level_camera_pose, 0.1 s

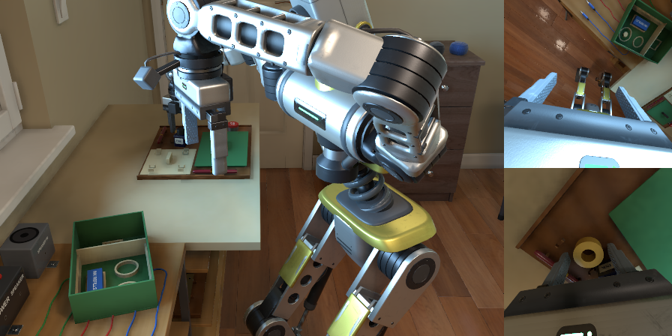R -246 666 1557, 0 100 0, 87 0 -49, 70. L -78 330 696, 0 100 0, -43 0 90, 110. Base. Camera 698, -1 46 89, 100 2 0
R439666639500600500587500451070 L480583424500600500457500590110 B500500500

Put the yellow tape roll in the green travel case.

R439666639500600500587500451030
